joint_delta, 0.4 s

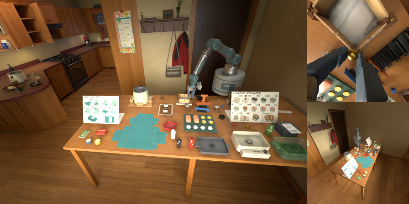R joints 44 54 99 1 27 -87, 438 -388 885, 1 0 -100, -67 74 0, 27. Torso joints 318. Base. Camera 1851 -239 1730, -76 -36 -55, -38 92 -7

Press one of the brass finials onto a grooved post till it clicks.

R494502505488489521473 B500500500
